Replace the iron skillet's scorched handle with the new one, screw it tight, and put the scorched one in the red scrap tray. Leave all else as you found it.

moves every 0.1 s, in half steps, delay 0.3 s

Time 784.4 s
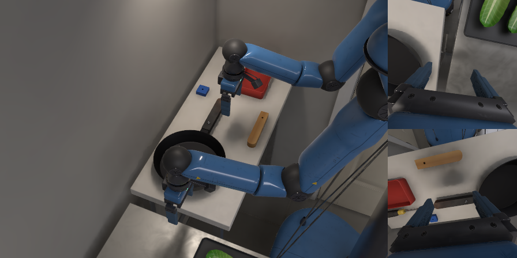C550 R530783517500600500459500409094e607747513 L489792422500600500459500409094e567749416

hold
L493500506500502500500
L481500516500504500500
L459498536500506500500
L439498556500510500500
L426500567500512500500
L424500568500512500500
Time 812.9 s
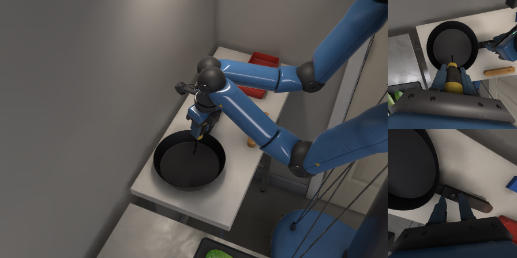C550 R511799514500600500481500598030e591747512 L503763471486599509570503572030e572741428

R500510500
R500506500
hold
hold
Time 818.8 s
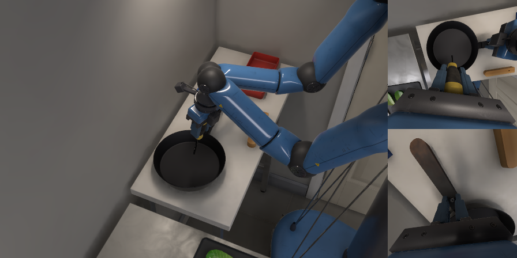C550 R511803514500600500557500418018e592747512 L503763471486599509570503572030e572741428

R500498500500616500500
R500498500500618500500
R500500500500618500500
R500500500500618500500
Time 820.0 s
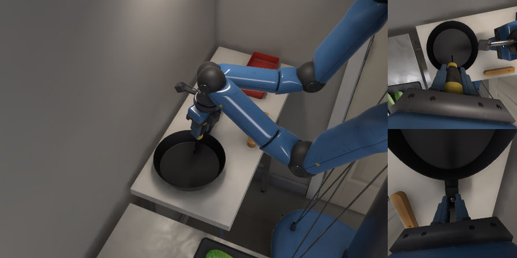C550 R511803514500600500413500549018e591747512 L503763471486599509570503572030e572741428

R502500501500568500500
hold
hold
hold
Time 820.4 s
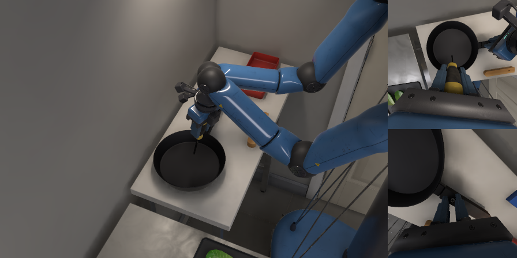C550 R511803514500600500477500597018e591747512 L503763471486599509570503572030e572741428

hold
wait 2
R500500500500452500496
R500500500500402500500
R500500500500384500500
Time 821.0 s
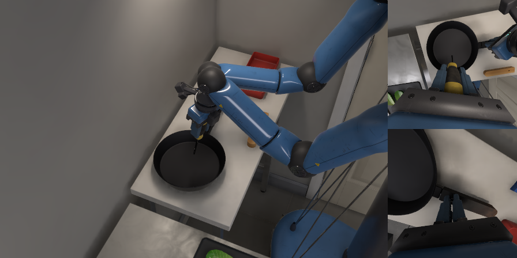C550 R512803514500600500481500598010e591747512 L503763471486599509570503572030e572741428

R500500500500382500500
R501500498500382500500
R501500498500382500500
R501500498500382500500
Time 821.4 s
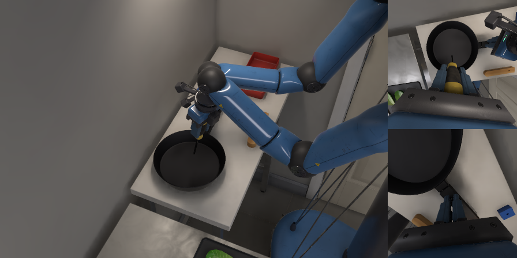C550 R511803514500600500422500562009e591747512 L503763471486599509570503572030e572741428

R501500498500382500500
R501500498500382500500
R501500498500382500500
R503500499500382500500
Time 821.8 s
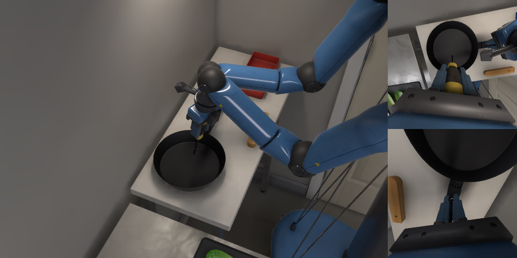C550 R511803514500600500402500478009e591747512 L503763471486599509570503572030e572741428

R503500499500382500500
R503500499500384500500
R503500499501382498500
R503500499501382498500
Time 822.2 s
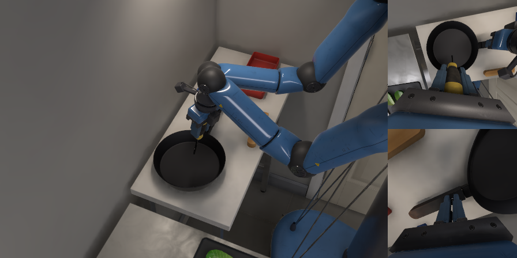C550 R511803514499600500457500410009e591747512 L503763471486599509570503572030e572741428

R503500499500382500500
R503500499500382500500
R502500501500382500500
R502500501500382500500
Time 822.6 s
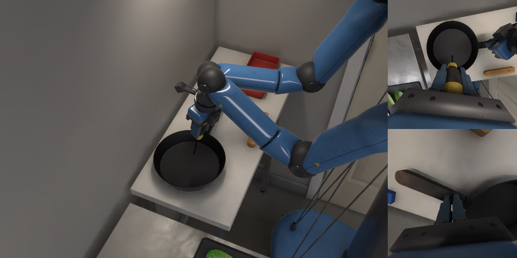C550 R511803514500600500543500410009e591747512 L503763471486599509570503572030e572741428

R502500501502382501500
R502500501502382501500
R502500501500382500500
R502500501500384500500
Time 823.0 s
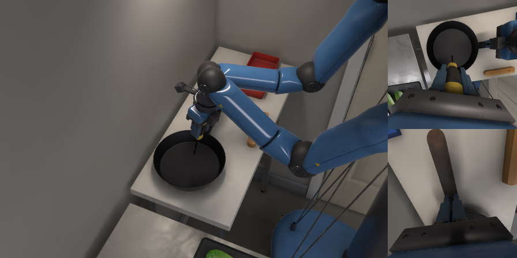C550 R511803514500600500597500478009e591747512 L503763471486599509570503572030e573741428

R500500500500384500500
R500500500500382500500
R500500500500390500515
R500500500500432500509
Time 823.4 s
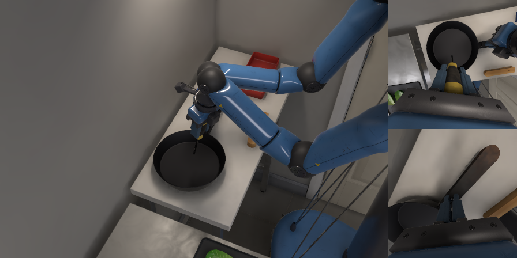C550 R511803514500600500579500562009e591747512 L503763471486599509570503572030e572741428

R500500500500476500500
hold
R500500500500508500500
R500498500500550500500
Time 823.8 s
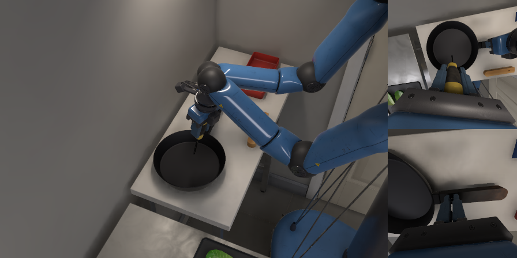C550 R512803514500600500526500596015e591747512 L503763471486599509570503572030e573741428

R500498500500594500500
R500500500500614500500
R500500500500618500500
R500498500500618500500
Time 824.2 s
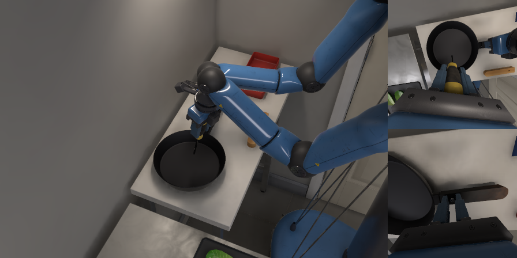C550 R511803514501600500550500587018e591747512 L503763471486599509570503572030e572741428

R500498500500618500500
R502500501500618500500
R502500501500618500500
R500500500500618500500
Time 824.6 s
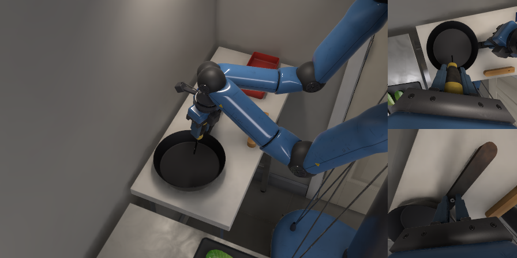C550 R511803514500600500599500516018e591747512 L503763471486599509570503572030e572741428

R501500498500618500500
R501498498500618500500
R500498500500618500500
R500500500500618500500
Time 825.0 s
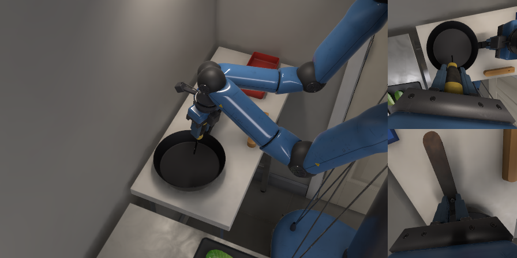C550 R511803514500600500574500432018e591747512 L503763471486599509570503572030e572741428

R500500500500616500500
R502500501498616499500
R502498501498618499500
R500498500500618500500
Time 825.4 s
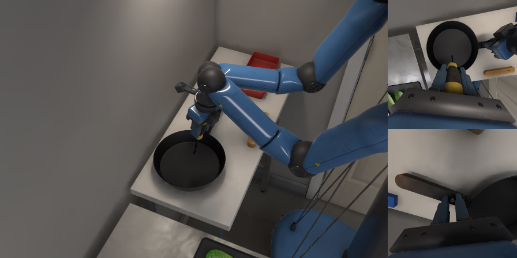C550 R511803514500600500493500400018e591747512 L503763471486599509570503572030e572741428

R500500500500618500500
R500500500500618500500
R500500500500618500500
R501498498500618500500
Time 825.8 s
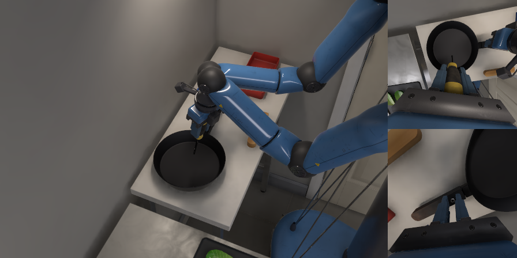C550 R511803514500600500418500443018e591747512 L503763471486599509570503572030e572741428

R503498499500618500500
R500500500500618500500
R500500500500618500500
R500498500500618500500
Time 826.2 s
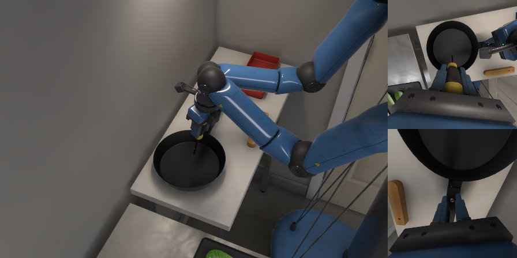C550 R511803514500600500404500529018e591747512 L503763471486599509570503572030e572741428

R502498501500610500488
R500500500500568500500
hold
hold
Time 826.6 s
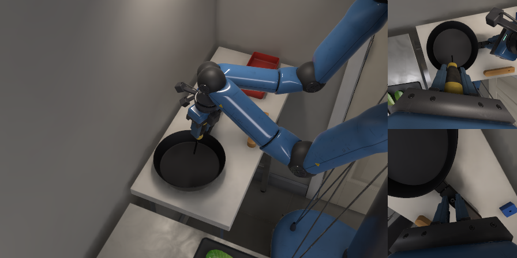C550 R511803514500600500462500593018e591747512 L503763471486599509570503572030e572741428

hold
hold
hold
hold
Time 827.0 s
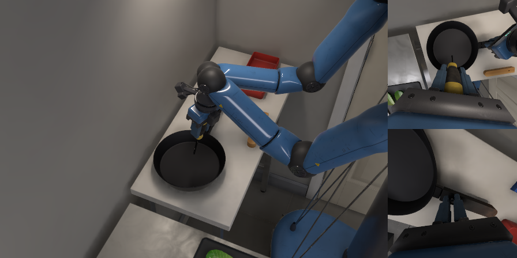C550 R511803514500600500481500598010e591747512 L503763471486599509570503572030e572741428

R502498501500450500500
R502498501500402500500
R500498500500384500500
R500498500500382500500
R500498500499382502500
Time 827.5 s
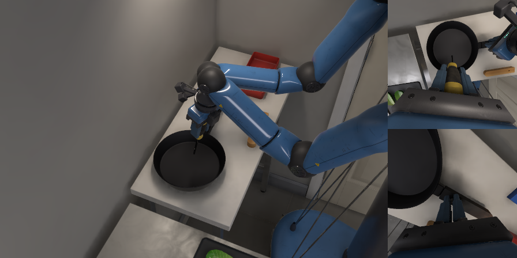C550 R511803514500600500447500585010e591747512 L503763471486599509570503572030e572741428

R500498500499382502500
R500498500500382500500
R500498500500382500500
R500498500500382500500
